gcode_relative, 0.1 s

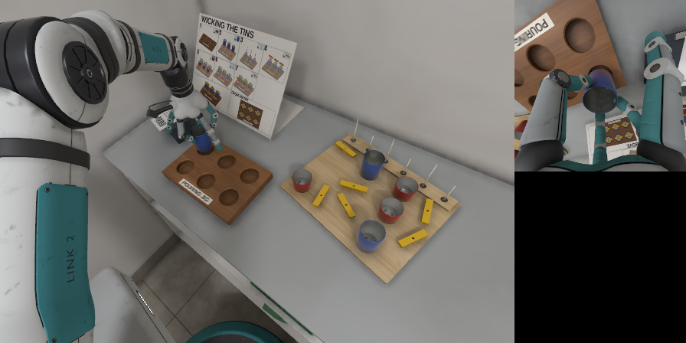R 520 489 105, 0 0 -100, 96 27 -1, 49, tips 0 -33 146, 95 -31 143, 19 26 146, -19 26 146, -95 -31 143. Base. Camera 269 -102 672, 36 49 -80, 69 -71 -12

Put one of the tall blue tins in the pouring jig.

G91 G1 X-1.0 Y-0.1 Z-6.2 A0.0 B0.0 C0.0 S34.2
